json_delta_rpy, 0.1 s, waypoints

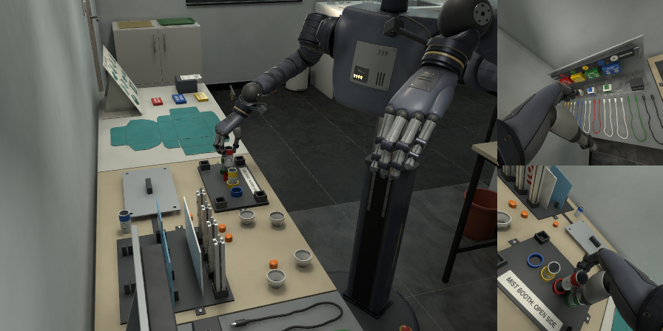R 251 -442 928, 0 0 -100, 97 -24 0, 25, tips 15 27 124, 24 66 125, 6 67 125, -10 43 56, -22 42 51. L 599 330 1325, 0 0 -100, -100 0 0, 96, tips 15 12 123, 21 -106 124, 4 -106 125, -13 -107 122, -28 -104 102. Base. Camera 1202 595 1638, -63 -62 -48, -70 71 1

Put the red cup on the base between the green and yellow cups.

{"right": {"position": {"x": 0.3, "y": -1.1, "z": -26.0}, "rotation": {"roll": -0.1, "pitch": 0.2, "yaw": 0.0}, "grip": 0.11, "thumb": {"thumb_x": 1.4, "thumb_y": 13.9, "thumb_z": -3.0}, "index": {"index_x": -1.5, "index_y": -7.9, "index_z": -1.9}, "middle": {"middle_x": -0.2, "middle_y": -7.0, "middle_z": -2.2}, "ring": {"ring_x": -0.1, "ring_y": 0.2, "ring_z": -0.1}, "little": {"little_x": 0.3, "little_y": 0.0, "little_z": 0.0}}, "left": {"position": {"x": 1.7, "y": 0.7, "z": -1.1}}, "base": {"forward": -0.1, "left": 0.0, "turn_left": 0.0}}
